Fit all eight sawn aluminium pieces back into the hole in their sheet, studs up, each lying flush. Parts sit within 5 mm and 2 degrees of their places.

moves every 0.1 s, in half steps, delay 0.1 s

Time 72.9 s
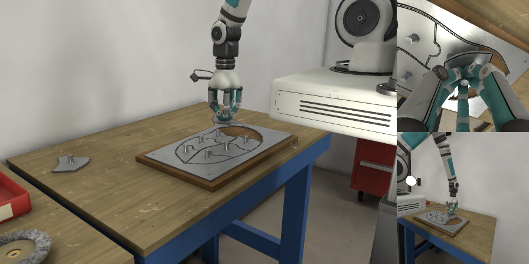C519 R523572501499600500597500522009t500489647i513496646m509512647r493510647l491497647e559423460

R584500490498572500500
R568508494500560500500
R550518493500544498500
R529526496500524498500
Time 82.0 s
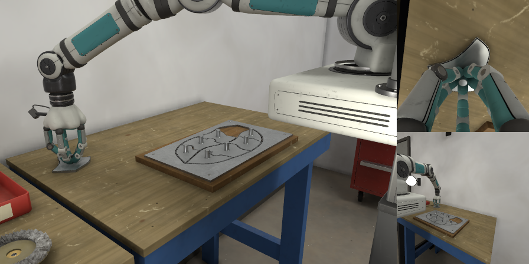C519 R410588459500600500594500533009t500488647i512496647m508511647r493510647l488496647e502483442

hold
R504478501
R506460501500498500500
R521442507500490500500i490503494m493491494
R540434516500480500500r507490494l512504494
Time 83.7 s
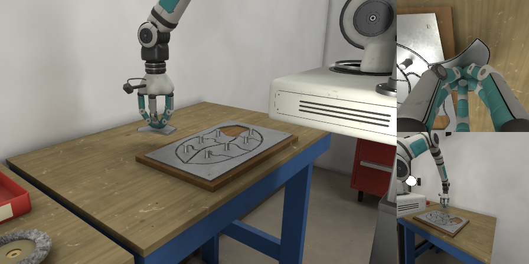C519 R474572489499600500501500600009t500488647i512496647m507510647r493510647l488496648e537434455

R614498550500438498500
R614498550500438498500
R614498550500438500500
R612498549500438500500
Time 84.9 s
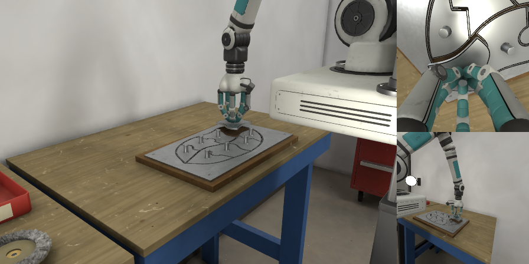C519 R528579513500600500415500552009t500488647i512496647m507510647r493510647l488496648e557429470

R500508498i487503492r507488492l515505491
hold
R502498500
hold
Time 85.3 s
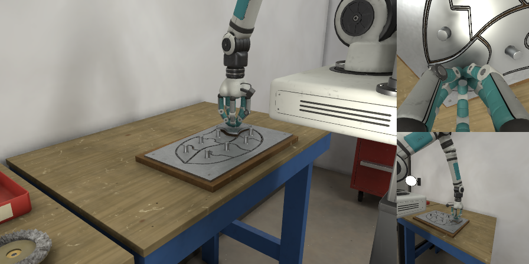C519 R528581513500600500415500552009t500488647i512496647m507510647r492510647l488496648e557430470

hold
hold
R500498500
hold
R500498498
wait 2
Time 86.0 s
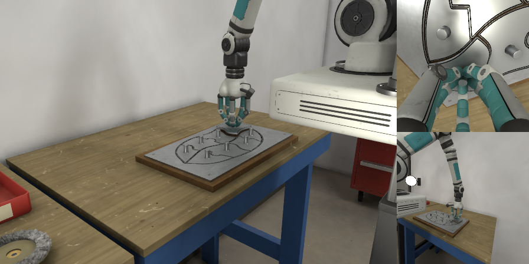C519 R527581513500600500415500552009t500488647i512496647m507510647r492510647l488496648e557430470

R502498500
R502500500
R500504500
R500506500
R500506498
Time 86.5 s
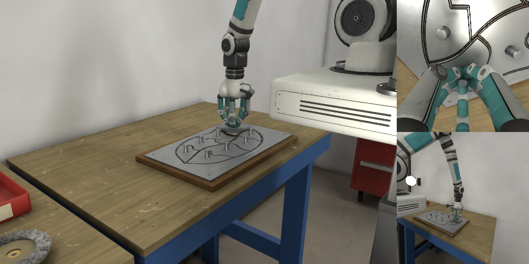C519 R527582513500600500415500552009t500488647i512496647m507510647r492510647l488496648e556431471

R502504498m492490493
R504504499
R504504501
R502504500
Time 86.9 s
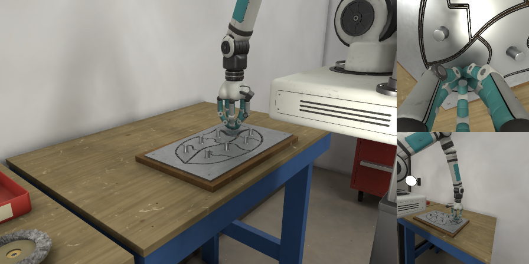C519 R527583513500600501415500552009t500488647i512496647m507510647r492510647l488496648e555431472

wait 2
Rt500507497i490503495m494493495r505491495l511504494
R502498498t500502499i497501498m498497498r502497498l504501498
Rt500499500i501500500m500501500r500501500l499500500
R502498498
Rt500499500m500501500r499500500
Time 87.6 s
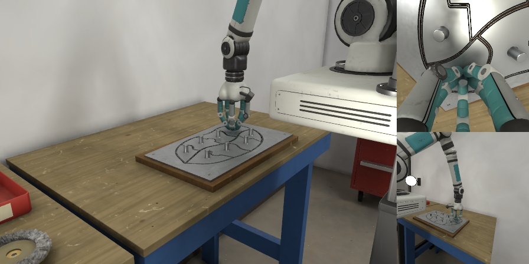C519 R527583513500600501415500552012t500486647i513496647m508512647r492511648l487496648e555432472

R502494498i501500499m500500499r499500499l499500499
R502484500t500497499i503499499m502502499r498502499l497499499
R502468500t500494499i507498499m504505499r496506499l492497499
R503446496t500491500i509497500m505507500r495508500l491497500
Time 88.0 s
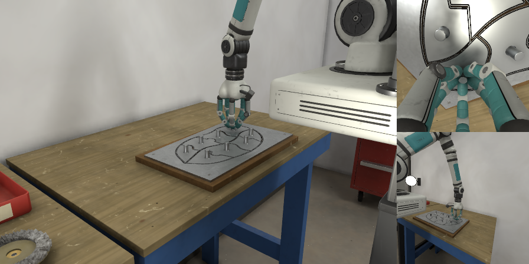C519 R527580513500600500415500552017t500483646i516495646m510513646r490513646l484495647e557430470

R501426492500498500500t500489500i510497501m506509500r494509500l490496500
R501412480500496500500t500489500i511496501m507509500r494509500l490497500
R501404464500492500500t500489500i511496500m507509500r493509500l489496500
R502402444500488500500t500489500i511496500m507510500r493509500l489496500
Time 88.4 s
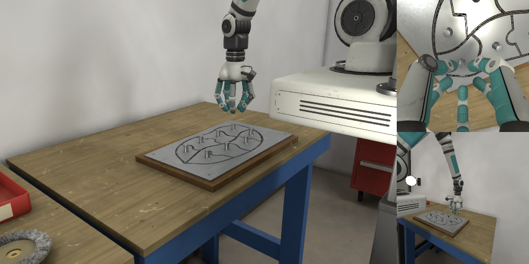C519 R527562508500600501413499550043t500470646i528491647m517523646r483524646l472491647e565420456

R501408427498486500500t500489500i511497500m507510500r493510500l489496500
R500420421498484500500t500489500i511497500m507510500r493510500l489496500
R500434419498484500500t500489500i511496500m507510500r493510500l489497500
R500458419498484500500t500489500i512496500m507509500r493510500l489497500
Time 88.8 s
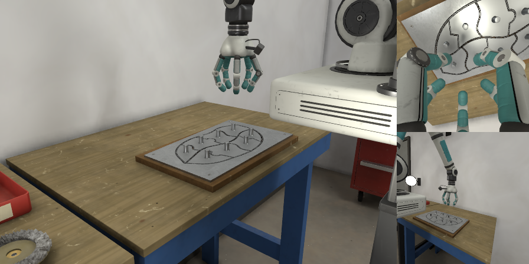C519 R527545492500600501408500540071t500456646i541487647m525535646r474535646l459486647e577412436

R498480421498482500500t500489500i512496500m507509500r493509500l489497500
R499494429498484500500t500489500i512496500m507509500r493509500l489496500
R501498438498488502500t500489500i511496500m507510500r493510500l488496500
R503500454498492502500t500489500i511497500m507510500r493510500l488496500
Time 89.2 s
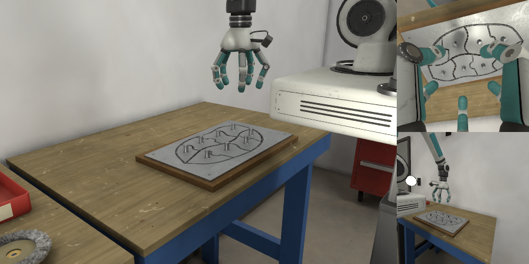C519 R527542476500600500404500529099t500442647i555482647m534546646r466546647l446482647e585411427

R504500472500494500500t500489500i511497500m507510500r493510500l488496500
R504500488t500489500i511497500m507510500r493509500l489496500
Rt500489500i511496500m507509500r493509500l489496500
R502498500t500488500i511496500m507509500r493509500l489497500
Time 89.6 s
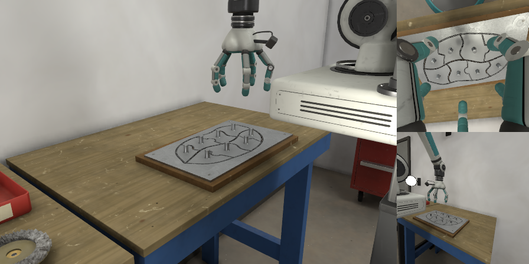C519 R527542472500600501404500526131t500426647i570477647m543559647r457559647l430477647e587411426

Rt500488500i511496500m507509500r493509500l489497500
Rt500490500i511497500m507509500r494509500l489497500
Rt500494501i510497500m506509500r494509500l490496500
Rt500494500m504506500
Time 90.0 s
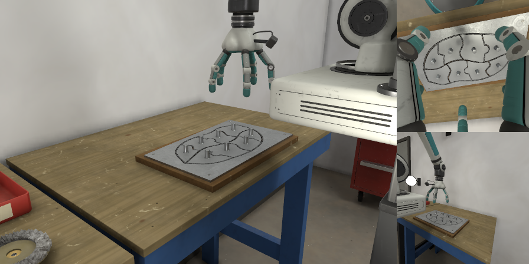C519 R527542472500600501404500526156t500414647i583473647m551570647r449570647l417473647e587411426

Ri503499500l497499500
hold
hold
hold
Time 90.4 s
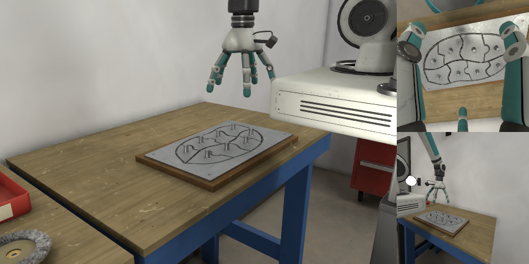C519 R527542472500600500404500526158t500410647i586472647m553573647r447573647l414472647e587411426

hold
hold
hold
hold
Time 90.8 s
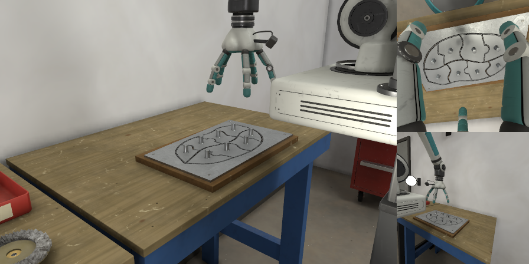C519 R527542472500600501404500526158t500410647i586472647m553573647r447573647l414472647e587411426

hold
hold
hold
hold
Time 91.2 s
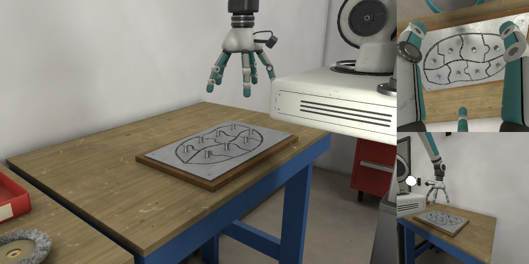C519 R527542472500600501404500526158t500410647i586472647m553573647r447573647l414472647e587411426

done
